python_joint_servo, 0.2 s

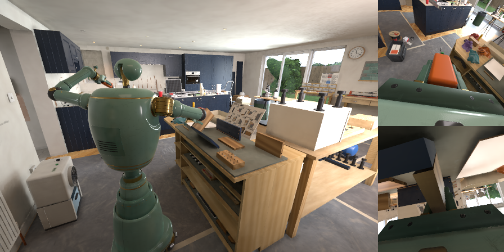R joints 73 34 -83 81 53 -109 -45, 639 -331 973, 54 -61 -58, 75 66 0, 18. L joints 62 101 -24 109 113 -71 35, 456 509 1341, 87 0 -49, 0 -100 0, 42. Torso joints 363. Base. Camera -759 -629 1431, 91 27 -32, 28 -96 -1
right.servo_j([1.282, 0.594, -1.443, 1.411, 0.934, -1.899, -0.793])
right.gripper.move(0.018)
left.servo_j([1.089, 1.771, -0.411, 1.894, 1.966, -1.240, 0.613])
left.gripper.move(0.042)
torso.move(0.363)
base.move(0.000, 0.000, 0.000)

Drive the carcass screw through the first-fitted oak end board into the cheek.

right.servo_j([1.297, 0.599, -1.390, 1.363, 1.062, -1.850, -0.894])
right.gripper.move(0.000)
left.servo_j([1.090, 1.771, -0.411, 1.894, 1.966, -1.239, 0.613])
left.gripper.move(0.032)
